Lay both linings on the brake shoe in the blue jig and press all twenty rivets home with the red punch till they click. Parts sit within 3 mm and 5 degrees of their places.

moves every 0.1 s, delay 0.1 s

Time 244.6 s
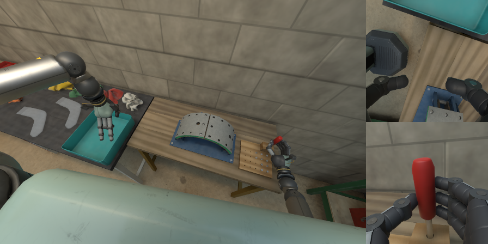C556 R635682333513500599599500487018t500481644i523517646m500517646r477517646e590630213 L412641344500600500506500600046t500533629i523397629m500469631r477398630e366554292 E510556

R500505499
R500504499
R500504499
R500505499
R500505499
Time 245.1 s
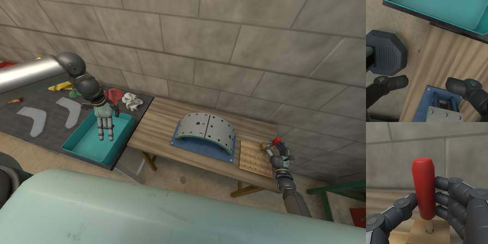C556 R635685333513500599599500487018t500481644i523517646m500517646r477517646e590630215 L412641344500600500506500600046t500533629i523397629m500469631r477398630e366554292 E510556

R500505499
R500505499
R500505499i500473487m500474487r500473486
R500504499
R500503499
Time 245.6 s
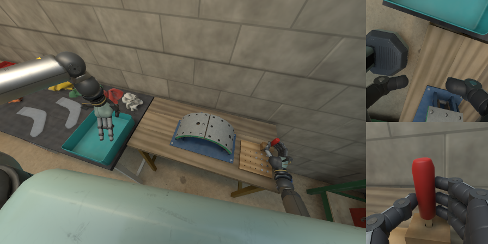C556 R635689333513499599599500487018t500481644i523517646m500517646r477517646e590631217 L412641344500600500506500600046t500533629i523397629m500469631r477398630e365554292 E510556

hold
hold
R500499499
hold
hold
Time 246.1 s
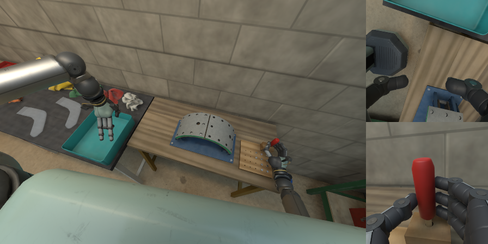C556 R635689333513500599599500487018t500480644i523517646m500517646r477516646e590631218 L412641344500600500506500600046t500533629i523397629m500469631r477398630e366554292 E510556

hold
hold
hold
Rt500522491i500486495m500486495r500486495
Rt500500499i500499500m500499500r500499500
Rt500499500i500501500m500501500r500501500
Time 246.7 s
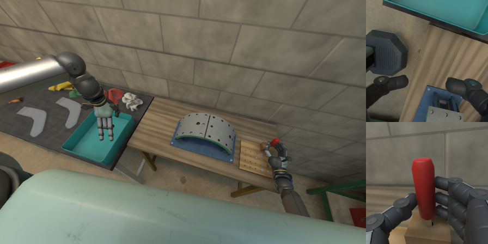C556 R635689333513500599599500487020t500479645i523517646m500517646r477517646e590631218 L412641344500600500506500600046t500533629i523397629m500469631r477398630e366554292 E510556

R500498499
Rt500501500i500501500m500501500r500501500
Rt500500499i500501500m500501500
Rt500497500i500505500m500505500r500505500
R500499497t500491500i500511500m500510500r500511500
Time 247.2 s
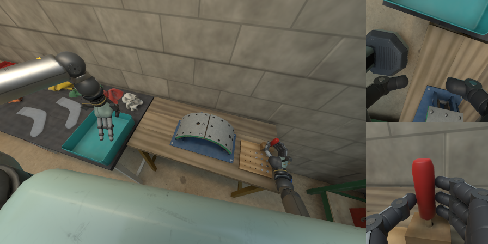C556 R635688333513500599599500487026t500477644i523520646m500520646r477519646e590631217 L412641344500600500506500600046t500533629i523397629m500469631r477398630e366554292 E510556

R500500491t500488500i500512500m500512500r500513500
R499501484t500487500i500512500m500513500r500513500
R497499481t500487500i500512500m500512500r500512500
R497497479t500488500i500512500m500512500r500512500
R497490476
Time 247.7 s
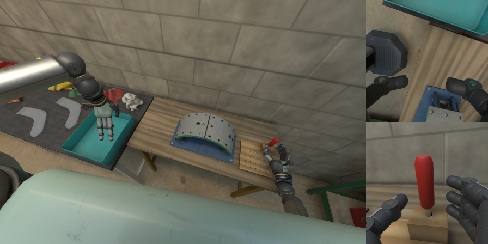C556 R634688325513500599599500487060t500460645i523538646m500538646r477538646e589630210 L412641344500600500506500600046t500533629i523397629m500469631r477398630e366554292 E510556

R497484471
R496476465
R495471462
R496474468
R497482477
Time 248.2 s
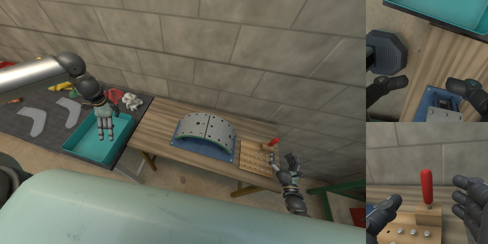C556 R632676309513500599599500487069t500456645i523543646m500542646r477543646e585625189 L412641344500600500506500600046t500533629i523397629m500469631r477398630e366554292 E510556

R499491489
R500498497
hold
hold
hold
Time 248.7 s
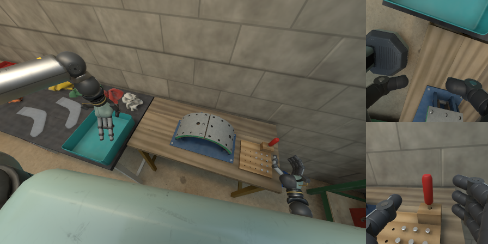C556 R631674306513500599599500487069t500456645i523543646m500542646r477543646e584623186 L412641344500600500506500600046t500533629i523397629m500469631r477398630e366554292 E510556

hold
Ri500501500m500501500r500501500
Rt500494502i500509501m500506502r500509501
Rt500484503i500531499m500516502r500531499
Rt500477502i500543493m500525501r500539495
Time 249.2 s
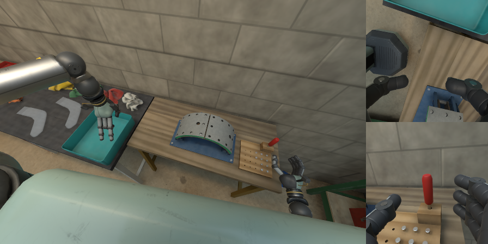C556 R631674306513500599599500487082t500450646i523554648m500549648r477554648e584623186 L412641344500600500506500600046t500533629i523397629m500469631r477398630e366554292 E510556

Rt500475499i500540488m500524499r500545484
Ri500528486m500516498r500527488
Ri500518488r500516490
Ri500511492r500509493
Rt500498499i500506495
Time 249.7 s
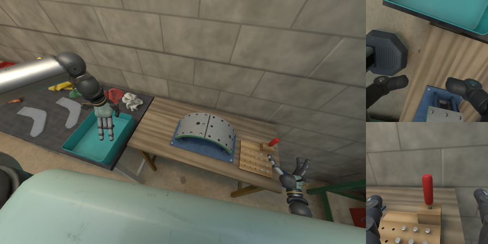C556 R631674306513500599599500487126t500426646i523600631m500573647r477598633e584623186 L412641344500600500506500600046t500533629i523397629m500469631r477398630e366554292 E510556

R498498501500498499500t500501499m500499499
R489494509500494496500t500505500m500495500
R478488520500488493500t500508500m500492500
R467482530500482490500t500510500m500490500
R460478536501477486500t500510500m500490500e542487518
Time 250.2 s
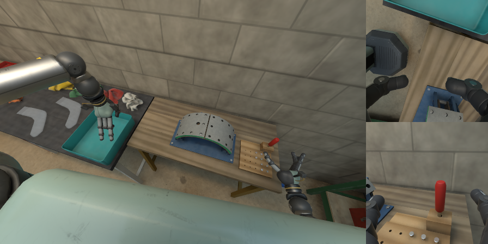C556 R622669314496499600599490504114t500433646i523599632m500565647r477602630e591621189 L412641344500600500506500600046t500533629i523397629m500469631r477398630e366554292 E510556

R456476536501474482500t500508499m500490499
R455476531502473480500t500506499m500489499
R456478524503474479500t500506499m500489500
R460481517504475477500t500506500m500489500
R464484511504476476500t500507500m500489496
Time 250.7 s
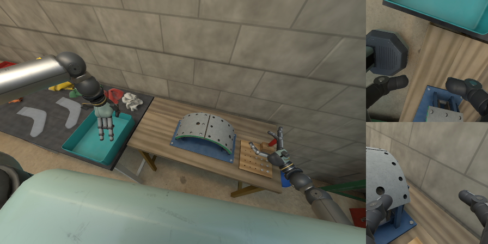C556 R597658330451506587576455546087t500443645i523599632m500548646r477602630e614611202 L412641344500600500506500600046t500533629i523397629m500469631r477398630e365554292 E510556

R469488508505476476500t500508500m500488491
R474492505506477475500t500509500m500489487
R478496502506478475500t500509497m500490488
R482500499506478475500t500509494m500491493
R486503497507478474500t500509491m500490497
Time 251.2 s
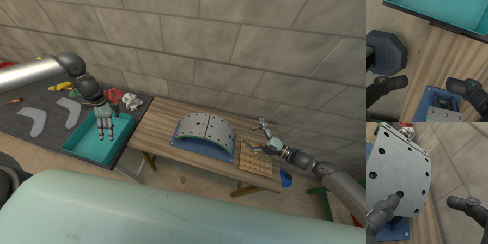C556 R582656332426527562523425561057t500455643i523599632m500530631r477602630e629597219 L412641344500600500506500600046t500533629i523397629m500469631r477398630e365554292 E510556

R492507495506479474500t500509488m500490499
R495509494506479474500t500510489m500494500
R499512494506479475500t500510493m500495500
R503515494506479475500t500508497m500496500
R508517494506478474500t500507499m500497500
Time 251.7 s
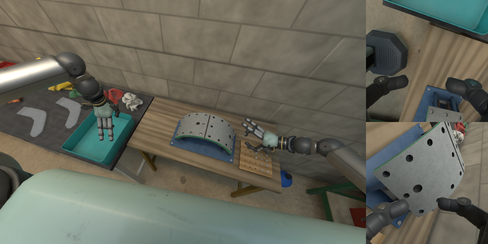C556 R580663329427558537462421549032t500470629i523599632m500520631r477602630e634589233 L412641344500600500506500600046t500533629i523397629m500469631r477398630e365554291 E510556

R512519493505479474500t500506500
R516520492505479473500t500506500
R519521492504478473500
R523522492502478474500t500504500
R527522492501479474500t500501499i500503497m500497498
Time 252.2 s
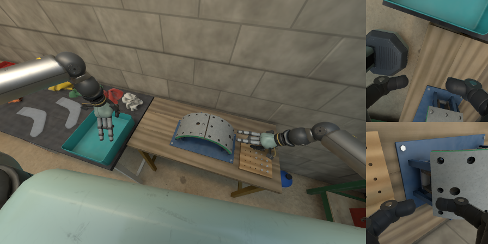C556 R590675325452586517415449517023t500478629i523599632m500518631r477602630e634586244 L412641344500600500506500600046t500533629i523397629m500469631r477398630e365554291 E510556

R531522491500479474500t500504497i500501499m500491495r500496504
R533521490498479474500t500502500i500504496m500501500r500501499
R535520489497480475500i500503498r500501499
R533521490496481477500
R524526492497487484500i500504496m500502501
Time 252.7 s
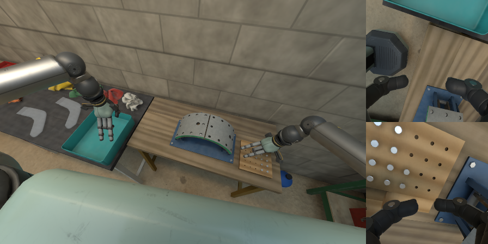C556 R610688319492600502402493481020t500480629i523600632m500518630r477602629e631586252 L412641344500600500506500600046t500533629i523397629m500469631r477398630e365554291 E510556

R512529496498494491500
R505530497499498496500
R500524499
R499514499
hold
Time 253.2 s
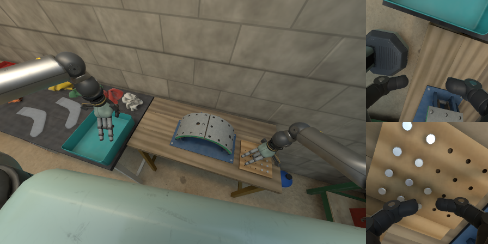C556 R613701318500600500403500475021t500480629i523602629m500518630r477602629e627592255 L412641344500600500506500600046t500533629i523397629m500469631r477398630e365554291 E510556

R500499499
hold
R500501499
R499506499
R499511498
R499512498
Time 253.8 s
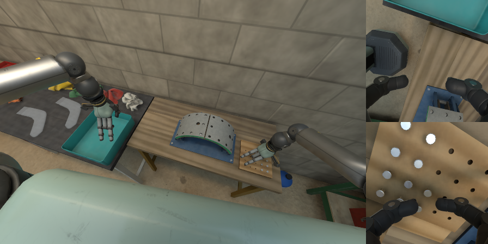C556 R613703318500600500403500475021t500480629i523602629m500518630r477602629e626593256 L412641344500600500506500600046t500533629i523397629m500469631r477398630e365554291 E510556

R499511499
R499506499
hold
hold
Rt500501500
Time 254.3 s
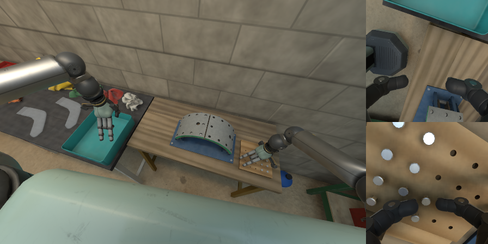C556 R612707318500600500403500475021t500480629i523602629m500518630r477602629e625595256 L412641344500600500506500600046t500533629i523397629m500469631r477398630e365554291 E510556

R500501498t500504500m500496500
Rt500505500m500495500
R500501499t500505500m500495500
Rm500495500
Rt500503500m500495500
Rt500503500m500495500
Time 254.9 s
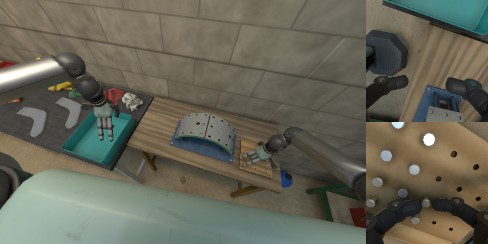C556 R612708318500600500403500475009t500485629i523602629m500512631r477602629e625595256 L412641344500600500506500600046t500533629i523397629m500469631r477398630e365554291 E510556

Rt500504500m500495500
Rt500500499i500499501m500498499r500499501
R500499499t500502497i500497503m500495496r500495504
R500498499i500494505r500494505
R500496499t500504498i500494505m500495497r500494505
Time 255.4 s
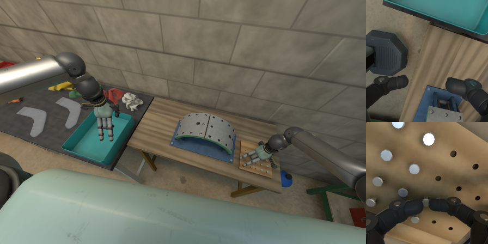C556 R612707318500600500403500475006t500486629i523601631m500509630r477600631e625595256 L412641344500600500506500600046t500533629i523397629m500469631r477398630e365554291 E510556

R500492499i500494505m500495498r500494505
R499481499i500494505r500494505
R495470500i500493505r500494504
R482460502500502501500t500503499i500495503m500494497r500498502
R468453505500504502500
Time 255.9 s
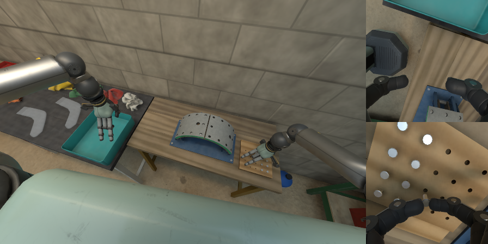C556 R610697318500600500403500475005t500487629i523591638m500510631r477591639e628590255 L412641344500600500506500600046t500533629i523397629m500469631r477398630e365554291 E510556

R460452507500505502500i500497502r500499501e501487514
R456454509500505502500i500496502r500499500e500479523
R454458509500505502500r500501499e497474530
R451462509500505502500e493472535
R447466509499506503500e489471538
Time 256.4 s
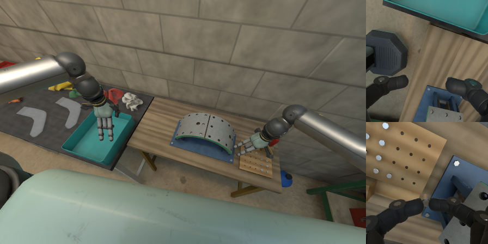C556 R588673323496600502401497484005t500487629i523586641m500510631r477589640e628578266 L412641344500600500506500600046t500533629i523397629m500469631r477398630e365554291 E510556

R445470509499506503500e483471541
R444475510500506503500e478472541
R442478511500507503500e473471542
R441481511500507503500e468472541
R441483511500506503500e466482536
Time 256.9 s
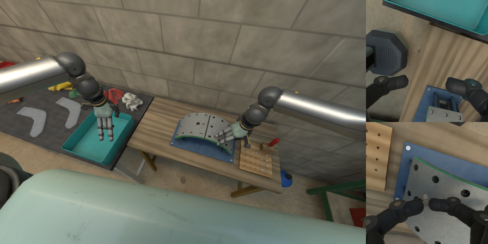C556 R557659329492600502400492496005t500487629i523585641m500510631r477589640e616563288 L412641344500600500506500600046t500533629i523397629m500469631r477398630e365554291 E510556

R447486509500506503500e467493529
R457491507500505502500
R474501504501503502500
R489510501
R498509499
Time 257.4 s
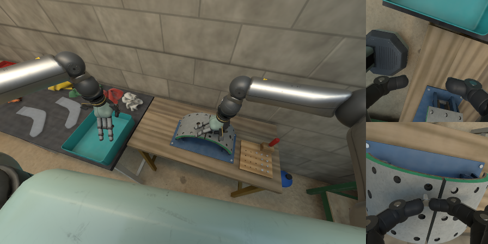C556 R535656333489599503401489504005t500487629i523585641m500510631r477589640e605562297 L412641344500600500506500600046t500533629i523397629m500469631r477398630e366554291 E510556

hold
hold
R500499499500500500500
hold
R500501499
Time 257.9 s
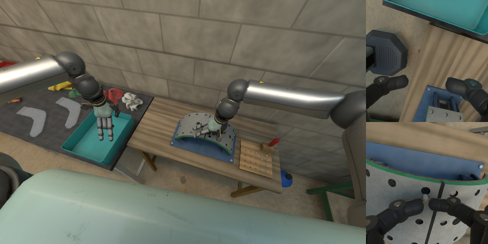C556 R534657334488599503401488504005t500487629i523585641m500510631r477589640e604563298 L412641344500600500506500600046t500533629i523397629m500469631r477398630e366554291 E510556

R501504499
R501505498
R500505498
R499505498
R499505498
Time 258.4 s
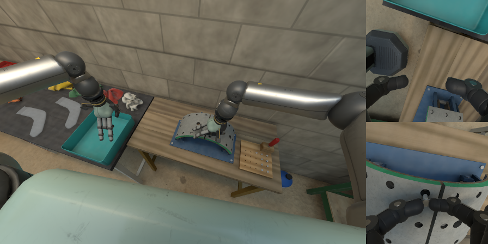C556 R534660334488599503401488504005t500487629i523585641m500510631r477589640e603565298 L412641344500600500506500600046t500533629i523397629m500469631r477398630e366554291 E510556

R500505499
R501505499
R501504499
R500504499
R500504499
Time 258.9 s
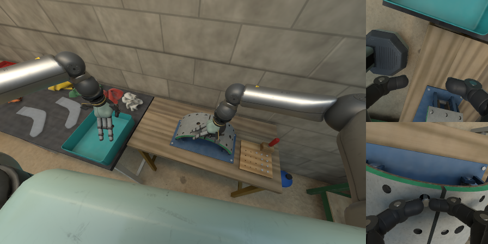C556 R533663334488599503401488504005t500487629i523585641m500510631r477589640e603566298 L412641344500600500506500600046t500533629i523397629m500469631r477398630e366554291 E510556

R500504498
R500505498
R501504499
hold
R501499499
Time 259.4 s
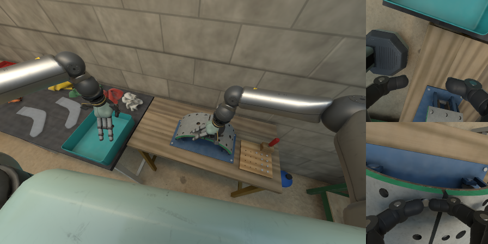C556 R533665334488599503401488504005t500487629i523585641m500510631r477589640e602567298 L412641344500600500506500600046t500533629i523397629m500469631r477398630e366554291 E510556

hold
hold
hold
hold
hold
R501500499t500501500m500496498r500502498
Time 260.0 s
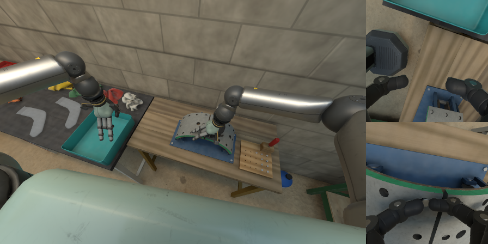C556 R533665334488599503401488504005t500487629i523585641m500510631r477589640e602567298 L412641344500600500506500600046t500533629i523397629m500469631r477398630e366554291 E510556

R501501499t500501500m500499500r500501500
Rt500499500m500501500
hold
Rt500498500m500502500
Rt500497500r500498501
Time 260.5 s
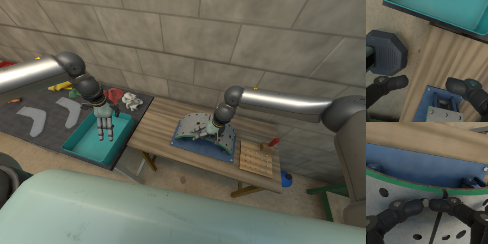C556 R533665334488599503401488504006t500486629i523585641m500510630r477589640e602568298 L412641344500600500506500600046t500533629i523397629m500469631r477398630e366554291 E510556

Rt500494501m500506501
Rt500491501i500508495m500511501r500507495
R501498498t500490501i500511493m500512501r500512492
R502494498i500511492m500510501r500512491
R509485498500502500500t500497500i500509493m500503500r500508493
